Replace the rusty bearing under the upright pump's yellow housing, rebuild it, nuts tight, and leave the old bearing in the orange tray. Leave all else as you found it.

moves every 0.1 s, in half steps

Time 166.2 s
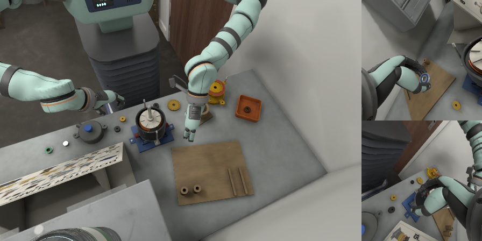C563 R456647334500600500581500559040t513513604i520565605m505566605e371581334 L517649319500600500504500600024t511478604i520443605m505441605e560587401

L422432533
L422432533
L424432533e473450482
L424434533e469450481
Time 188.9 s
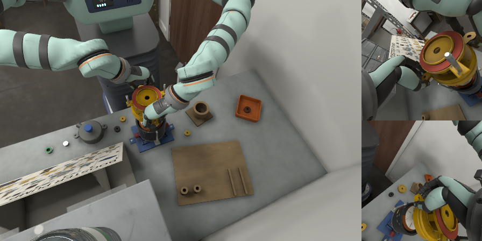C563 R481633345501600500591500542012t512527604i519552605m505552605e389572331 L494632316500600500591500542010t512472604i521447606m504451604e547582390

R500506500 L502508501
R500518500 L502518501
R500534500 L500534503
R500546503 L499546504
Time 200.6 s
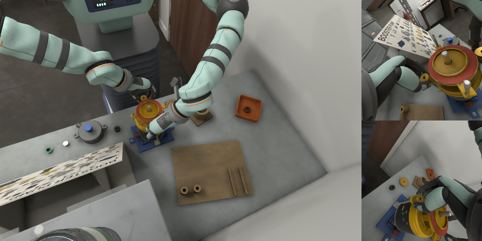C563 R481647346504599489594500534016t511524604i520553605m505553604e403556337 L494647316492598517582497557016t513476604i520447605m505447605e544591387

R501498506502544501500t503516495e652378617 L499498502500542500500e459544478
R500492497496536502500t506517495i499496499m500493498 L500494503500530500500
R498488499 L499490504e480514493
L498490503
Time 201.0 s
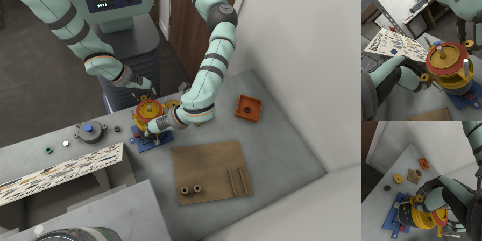C563 R481647346501599489599500512016t512525604i520554605m505554605e424538354 L494647316495598518593498538016t513475604i520446605m505447605e538598384

R499492502i499493498m500493497
L498490503498500499500
hold
Rt500514496m500494497 Lt501486496
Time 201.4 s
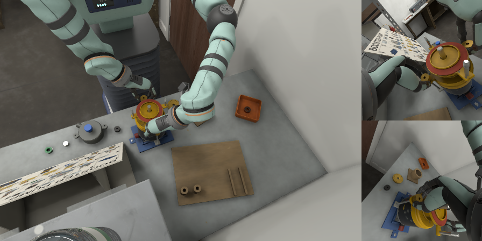C563 R481647345501599488599500512016t514525604i520555605m505554605e425538355 L494647316496598518593497538016t513475604i520446605m505447605e539597385

Rt500506498i499496499m500497499 Lt500494498i499504499m500502499
Rt500499500i500501500m500501500 Lt500501500i500499500m500499500
hold
R499494504t500499500i500502500m500502500 Lt500501500i500498500m500498500
Rt500499500i500502500m500502500 Lt500501500i500498500m500498500
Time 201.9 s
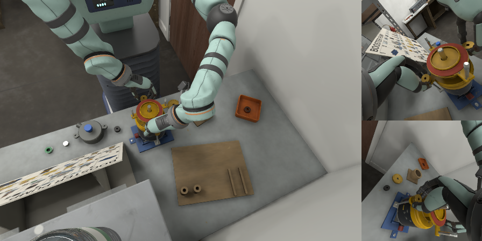C563 R481646345501599488599500512020t514523604i520556605m505555606e424538355 L494646316496598518593497538020t513478605i520445606m505445605e539597385

Rt500497500i500504500m500504500 Lt500503500i500496500m500496500
Rt500497500i500503500 Lt501503500
hold
Lt500501500
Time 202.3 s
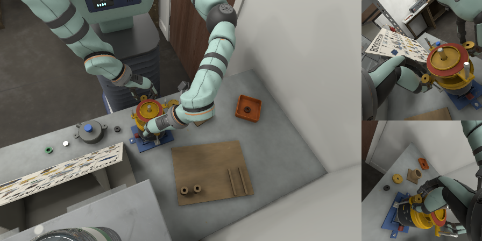C563 R481646345501599488599500512027t513520604i520560605m505559606e424538355 L494646316496598518593497538027t513481605i520441606m505441605e538597385

Rt499499500
Lm501499500
hold
R501498498498492499500 L497498508500496500500
R505498491496480499500 L493498515500492500500
R515500491496474499500 L480498513500492503500
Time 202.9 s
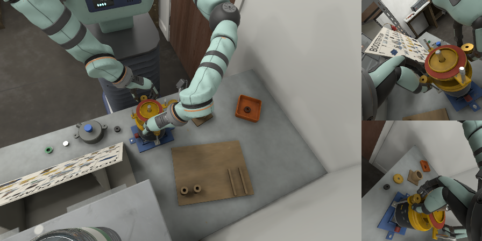C563 R483646344503599487598500522027t513519604i520560605m505559606e420541350 L493646318495598518591497541028t513481605i520441606m506440605e541597386

R527500498496472499500 L469498504500492503500
R514500518495474496500 L481498483499490502500
R487498546495474496500 L510498457499490502500
R465500542497472498500t503504500e445536473 L540498475499490502500t495495499
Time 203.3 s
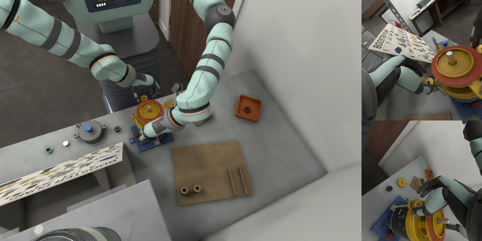C563 R483646349507598484591500542034t509512605i520560605m505559606e410550341 L492647313492598517588499548037t517490605i520441606m506440605e537598384

R449500504497474498500t506509500 L554498512498490503500t492488499
R464502468498482499500 L530500536499494502500
R501500453t501502500 L491498551t499498500
R534500473t500499500m500494498 L463498535i499506499
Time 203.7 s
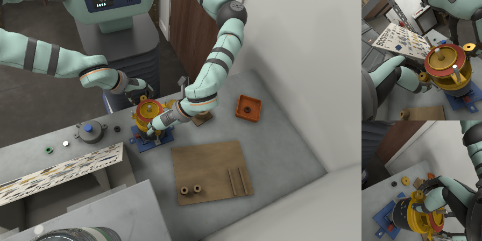C563 R480647342510598484586500551032t513520605i522567606m505562606e393566333 L495647319491598516586500552030t512480604i520439606m505435606e547598390

R553500510i498492499m500493498 L451500498t500501500i499505499m500506499e470496480
R533500543500500500500i498493499m500498499 L471498465i500501500
R491498554i499498500e529454518 L505496451m500501500
R462496534m500501500 L535494474
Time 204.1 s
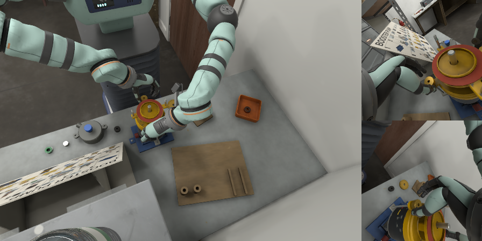C563 R483647349510598484586500552035t509511605i520559605m505559605e402561334 L493647312490598517586500551035t515489605i520441606m505441605e539598385

R446496498t507510499 L549494512t493489499
R467498467t503506499 L529496540t498494499
R508498453t501502500 L493498552t500498500
R536500472t499500500m499493499 L466500532t501500500i499506499
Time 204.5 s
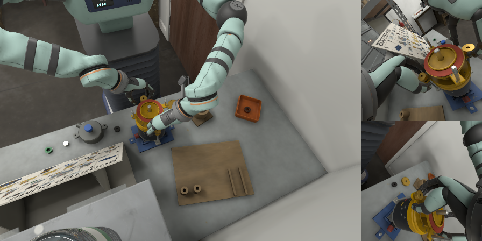C563 R480647342510598484586500551032t514520604i521566606m505563605e393566333 L495647320490598516586500552031t512480604i520439606m505435606e547598390

R551502506i499493499m500492499 L451500495
R531500539m500498500e555474510 L468498466m500504499
R491496554 L505496451
R460496535 L535496474
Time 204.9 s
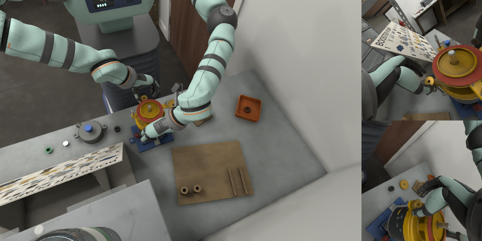C563 R483647349510598484586500552035t508512605i520559605m505559605e402561334 L493647312490598517586500551035t516489605i520441605m505441605e539599385

R446496498t508510500m500501500 L549496512t492488499i500499500m500499500
R467496467t504506500 L529496540e550494531
R508498453t501502500i500501500 L494496554t499498500
R538500471m499492499 L464498533t501500500i501506499
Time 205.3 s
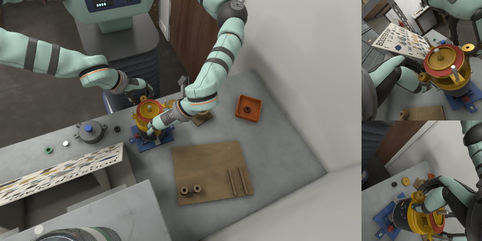C563 R480647342510598484586500551032t513520605i522566606m506563606e393566333 L495647320491598516586500552031t512480604i520438605m505434606e547598390

R551500506t499499500i498494499m499492498 L451500495t501501500i500506499m500507499
R531498539i499495500m500498500e553472510 L470498464i500502500m500505499
R493496552i500498500 L505496451m500502500
R462496534 L535496474i500499500
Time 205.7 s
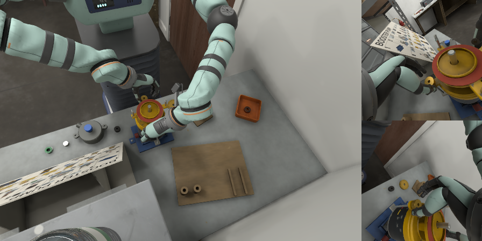C563 R483647349510598484586500551035t508511605i520559605m505559605e402561334 L493647312490598517586500551035t516489605i520441605m505441605e539599385

R446496498t507510500m500501500 L549496512t493489499
R467498467 L529496540
R507498452t501502500i500501500 L493496555t500498500e546492528
R536500472m499493499 L464500533t501500500i500506500
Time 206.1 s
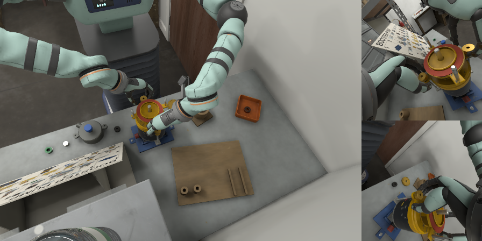C563 R480647342510598484586500551032t513520605i522567606m505563606e393566333 L495647320491598516586500552031t512480604i520439605m505435607e547598390

R552500507i498493499m500492498 L450500497i500505500
R532498537m500498500e551474509 L470498464i500502500
R493498552e533448520 L505496451i500501500
R460498535e495464514 L535496474i500499500
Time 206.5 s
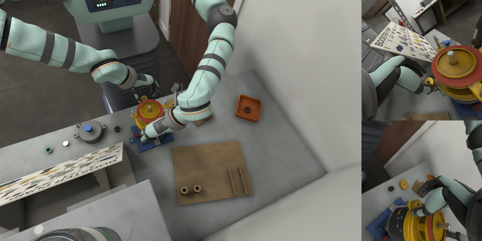C563 R483647349510598484586500551035t509511605i520559605m505559605e403560335 L492647313490598517586500551036t519490605i520441605m505441605e539598385

R446496498t507510499e445508496 L550496511t492489499i500499500
R468496466t503506499 L532498537t495492499
R507498452t501502500 L493498552t499498500
R535500471t499500500i500501500m499493498 L464498533i500506499
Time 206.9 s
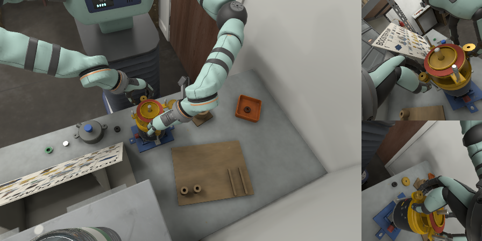C563 R480647342510598484586500552032t513520604i522566606m506562606e394565333 L495647319490598516586500552031t512480604i520438606m505435607e547598390

R551500506i498494499m499492498 L448500498i500506499
R531498539i498495499m500498499 L468498466i500502500
R494498554i500498500e537448521 L507496452
R462498534t504503500m500501500e495462514 L535496474i500499500
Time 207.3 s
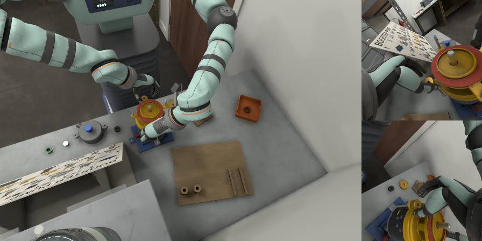C563 R483647349510598484586500552035t504511604i520559605m505558605e403561335 L492647313490598517586500551036t521490605i520441605m505441605e539599385

R444496500t511509500e447504497 L551494512t489490499i500499500
R467496467 L531496539t494493499
R507498452t501502500i500501500 L493498552t498498499e546494528
R521500473 L478500529t500500499i500507500e513492510
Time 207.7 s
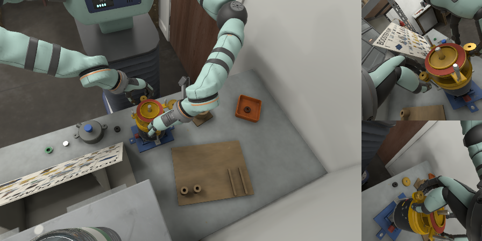C563 R479647343510598485586500552032t514520604i523566606m505564606e394565333 L496647319490598516586500552031t512480604i520438606m504434607e547598390

R520498510i497495499m499491498 L480500493t501501500i500508499m501505499
R512498524i497492499m500496499 L487498480i500502500m501506499
R503498515i499496500m500499500
Ri500499500m500501501 Li500499500m501500500
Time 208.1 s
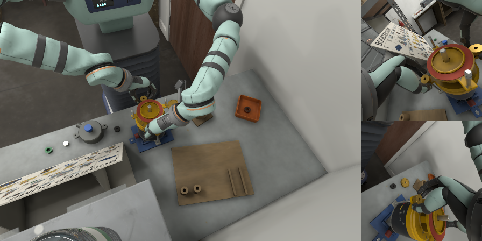C563 R481647346510598484586500551026t513519605i520558605m505558605e398563334 L494647316490598516586500551027t513481604i520441605m505441605e543598387

Ri500501500 Li500499500
Ri500501500 Lm500499500
R504498498 L497496508
R509498492 L492496514
R518496493 L481498511
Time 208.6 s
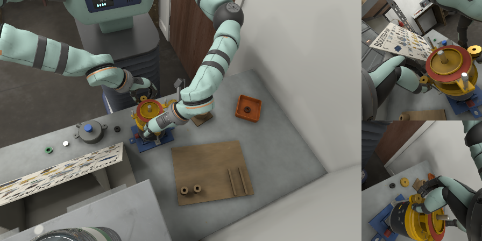C563 R482647344510598484586500551027t513520605i520559605m505559605e398564333 L493647317491598516586500551028t513481604i520441605m505440605e544598388

R528496504 L470498502
R513498525 L485496481
R486498547 L513496460
R460498532 L538496476t496493499
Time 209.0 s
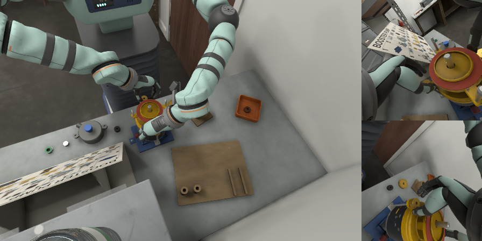C563 R484648348510598483586500551036t504511604i520559605m505559605e403561335 L491648313490598517586500551036t524489605i520441605m505440605e539599385

R446496498t511510500 L554494509t488489499
R467498467e444532487 L532498537t493492499
R505498454t501502500e478546483 L493498552t498498500e546494528
R536500470t499500500e520532487 L464500533t500501500i500506499
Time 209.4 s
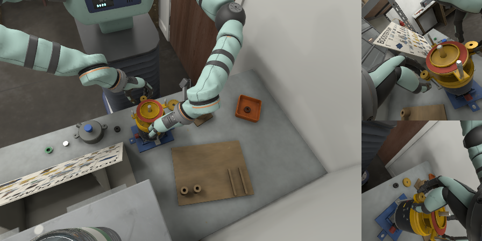C563 R479647344510598484586500552032t514520604i522564606m506566607e394565333 L496647318490598515585500552031t511479604i520435606m504436606e547598390

R553498503t499499500m500492498 L447500500i500507499m501505499
R531498539i499495499m500497499 L468496466i500502500m501504499
R491496554i500499500m500499500 L507496452
R460496535m500501500 L535496474i500499500
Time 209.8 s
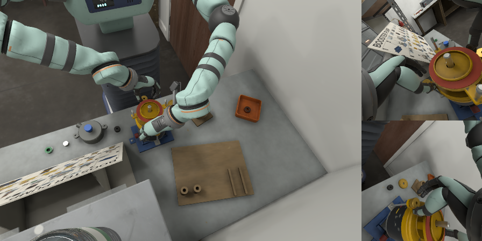C563 R484648348510598483586500551035t504511604i520559605m505558605e403561335 L491648313490598517586500551035t524489605i520441605m506441605e539599385

R444496500t511509500 L553494510t489491499
R468498466 L531496539t493493499
R507500452t501502500 L493498552t498498500
R536500470m499493499 L464500533i500506499e512494507
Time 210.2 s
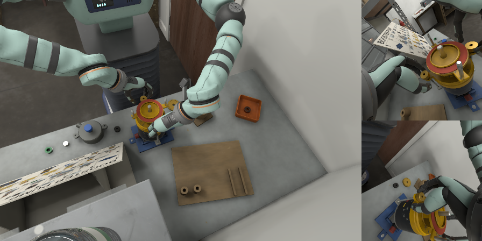C563 R479647344510598485585500552033t514520604i522564606m506566606e394565333 L496647318490598515585500552032t512480604i520436606m505435606e547599390

R553498503m499491498e557500501 L448500498t501501500i500506499e469496481
R532498537i498494499m500497499 L468498466i500502500
R491498554i499498500 L507496452t501500500
R460496535500494500500m500501501 L537496475498494499500
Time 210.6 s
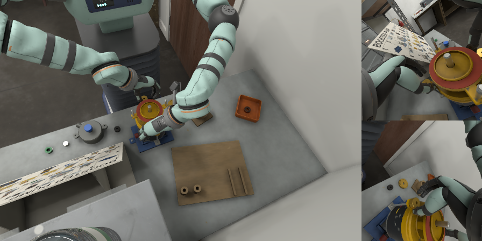C563 R484648348510598483586500551035t504511604i520559605m506558605e403560335 L491648313490598517586500551035t524489605i520441605m506441605e539599385

R445496496500488500500t510509500i500501500 L553494513498486499500t489490499i500499500
R470498464500484500500 L529498540500484500500t494492499
R509498452500482500500t501502500 L488498551500482500500t498498500
R525498474500482500500 L476500527500482500500i500506499e523486516
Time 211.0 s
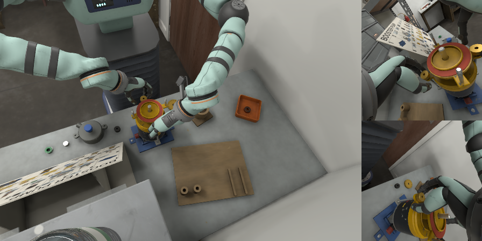C563 R479647344511598485579500562033t514520604i522564606m506566607e392571331 L496647319489598514579500562031t512479604i520436606m505436606e550597392

R519498512498484499500i498495500m499491498 L485500491502484501500i500506499e490490493
R508498526498488499500i498492500m500497499 L494496478500490500500t501501500i500502500m500506499
Ri499496500 L495496491500496500500
R498498506500500500500i500499500m500501500 Li500499501m499500500
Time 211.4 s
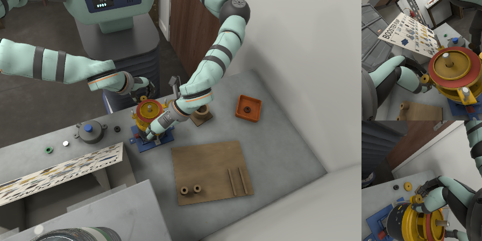C563 R481647346513598486573500568026t513520605i520558606m506558605e394573331 L494647316487598514573500568027t513481604i520441605m506442605e548596390

Ri500501500 Lm500499500
Rt500501500i500498500m500499500 L500496503i500501500m500501500
Rt500505500i500494500m500495500 Lt500495500i500506500m500505500
R499496502t500506500 L502496504
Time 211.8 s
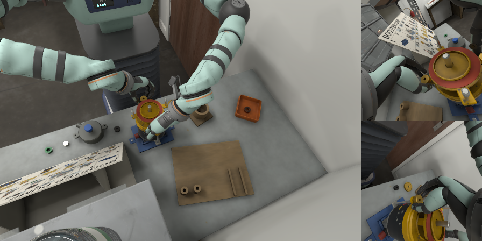C563 R481648346513598486573500568024t513521605i520557606m506558605e394573331 L494647316487598514573500568026t513480604i520442605m505442605e548596390

Ri500495500m500495500 L502496504i500506500m500505500
R499496502t500503499i500498499m500499499 L502496504t500499500i500501500m500500499
Rt501515495i499492497m500494497 Lt501487497i499506498m500505498
Rt502525490i498487495m499490495 Lt502474490i498512495m499511495
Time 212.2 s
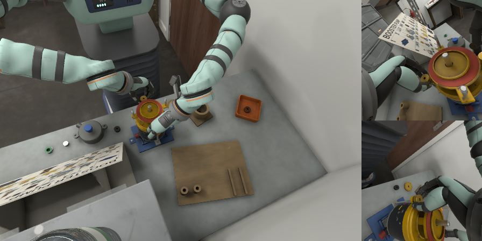C563 R481647346513598486573500568017t514524604i520553605m506554605e394573331 L494647316487598514573500568017t513476604i520447605m505446605e549596391

Rt502528488i498485495m499487495 Lt504466483i497518492m499516492
Rt503531486i497484494m499486494 Lt504468484
R500496503500510500500t503530485i497483493m499486493 L499496502500510500500t504467484i497518493m500516493
R502496501500526500500t503532485i497482493m499484493e511462509 L499496502500526500500t504468484
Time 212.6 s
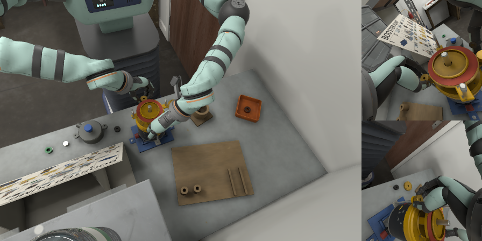C563 R481648346512598486577500564015t513526604i520553605m504554605e394572331 L494647316488598515577500563015t514475604i519447605m505447604e548596390

R502496501500536500500t503529486i498483493m500485493 L499496502500534500500t503470485m500515493
R502496504500538500500t503527488i497484494m501486494 L498496503500536500500t501472487i498517493m500513494
R502498507500536500500t503524490i496487495m501488495 L498496503500538500500t499476490i499514495m500511496
R501498508500534500500t504521492i496489496m499490496e623378582 L498496503500536500500t498478491m500509496
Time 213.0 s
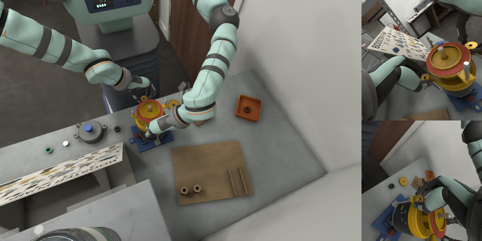C563 R481648346508598484591499540015t510525604i521551605m506554605e404555337 L494647316492598518592500540015t517475604i520447605m505449604e541599386

R500496503499526502500t505517495i497492497m499492497 L499496504500526500500t496479492i499513496m500508497
R498494499t507513496i498495498m499494498 L501496506t494481493i498512496m500506498
Rt507513497 Lt494483494
Rt507514496i498493498m500493497 Lm501507497
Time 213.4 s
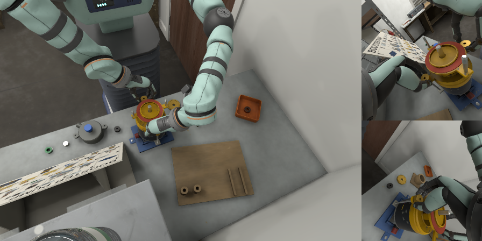C563 R481647346506598483595500533016t511525604i521553605m505555605e417543347 L494647316494598518595500532016t516475604i519446605m504448604e536600384

Rt506517495i497490497m500490496 Lt495482493i499512496
Rt503509497i498494498m500495498 Lt497490497i500506498m500504498
Rt499500500i500499500m499500500 Lt501500500i500499500m499500500
Rt499499500i500501500m499501500 Lt500501500m499499500
Rt500498500i500501500m500501500 Lt500501500i499498500m500498500
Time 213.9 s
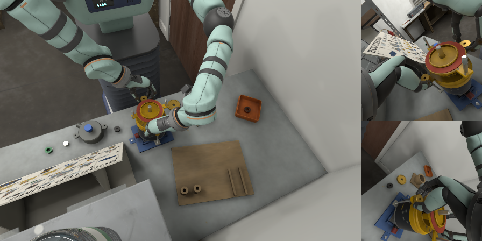C563 R481647346506598482595500532019t511524604i521555606m505557606e417543348 L494647316494598518595500532019t516477604i520445606m504447605e537599384

Rt500498500i500502500m500502500 Lt500502500i500498500m500498500
R500498503t500497500i500502500m500502500 Lt500502500i500497500m500497500
Rt501492500i500509499m500508500 Lt498508500i500492500m501490501
Rt501490500i499512499m500509500 Lt498513500i500488500m501484500
Ri499509500m500507500 Lt497517500i500484500m501482500
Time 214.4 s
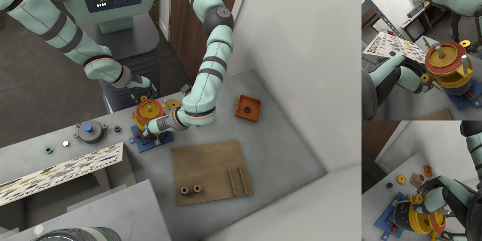C563 R481647345506598482595500532033t511517604i521562605m505563606e417543347 L494647316494598518595500532034t515484604i519437606m504438605e537599384

Rt501495500i499504500 Lt498518500i500482500m501482500
hold
Lt499508500
hold
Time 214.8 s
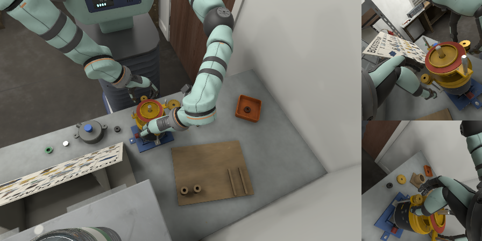C563 R481647345506598482595500532041t512513604i520566605m505566606e417543347 L494647316494598518595500532068t513501605i519420606m505420605e537599384

hold
hold
hold
R498484503500502500500 L499482504498498499500
R498458503500506500500 L500456507498492499500
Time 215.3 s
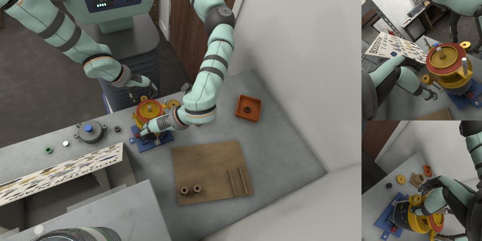C563 R481645345506598482595500531041t512513604i520566605m505566606e416542348 L495645316494598518594499534070t513502605i519419606m505420605e537599384

R496432502500512500500 L503434520497484500500
R487410500502518501500 L511420541496474499500
R474402495504522501500 L518424565496468499500
R459406488504526501500 L522436583496466499500
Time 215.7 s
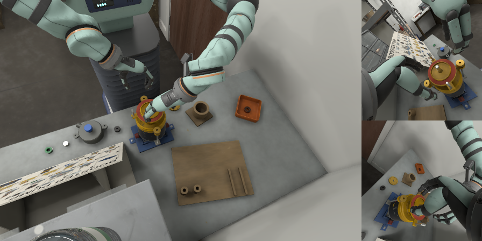C563 R477626344503599484599500517041t512513604i520566605m505566606e401534351 L497629326492599512585500552070t513502605i519419606m505420605e552590394

R442418480504526501500 L526450591497464498500
R427434474504524501500e384514506 L525462595497466498500
R414450467504524501500e376538500 L523478591498470499500
R407466464503526500500e376552503 L522496580500472497500
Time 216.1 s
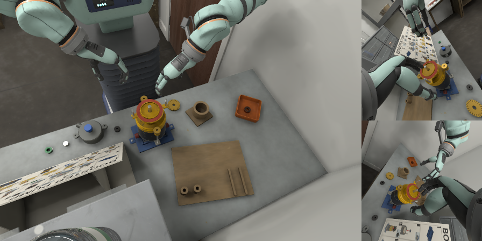C563 R460612338501599486600499498041t512513604i520566605m505566606e375536354 L503623346492599507569501572070t513502605i519419606m505420605e568579413

R402480460503526500500e384564509 L520520569500472497500
R401492462503526502500e393572514 L516542561500472497500
R401502462503526502500e405574522 L514562554500472497500
R401508462504526501500e414570532 L513580545499468494500
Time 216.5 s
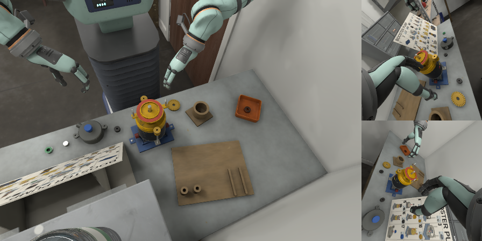C563 R438611329499599489598499478041t512513604i520566605m505566606e350551358 L507634358493600504551500586070t513502605i519419606m505420605e574578426

R402518463504526501500 L510592536499466494500
R405526462503526502500 L506598528498466496500
R408538465503526502500 L504602521498464496500
R413548466503526500500 L505602514498462493500
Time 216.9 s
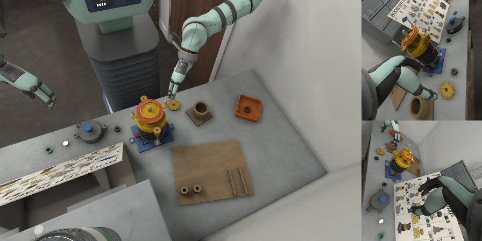C563 R418618321497600492591499459041t512513604i520566605m505566606e336565368 L508657364496600502526500596070t513502605i519419606m505420605e576591427

R420560469503526500500 L503602510498464493500
R430572473503526500500 L501602506498464493500
R439580478503526500500 L499592504499468494500
R449586481503524500500 L500572503498478496500
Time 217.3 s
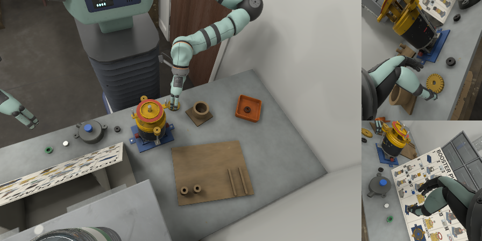C563 R403636315498600496581500442041t512513604i520566605m505566606e330571374 L508679365499600500502500600070t513502605i519419606m505420605e572611425

R458590485503524500500 L500544503500488497500
R466594489501526498500 L502516501
R475598490501526498500e520498457 L502502501498500499500
R479600494501526498500e526512447
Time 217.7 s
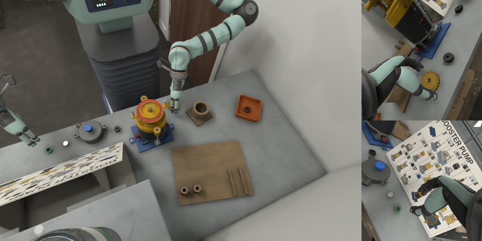C563 R395658312498600498569500427041t512513604i520566605m505566606e333571369 L508683365500600500499500600070t513502605i519419606m505420605e570617425

R487600497501526498500e526528444
R493600500501524498500
R497588500500520497500
R500566500500516497500
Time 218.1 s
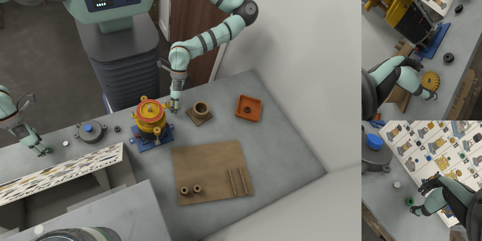C563 R394679311500600500556500417041t512513604i520566605m505566606e338579358 L508683365500600500499500600070t513502605i519419606m505420605e570617425

R502540501500510497500
R503516502
R503500502
hold
hold
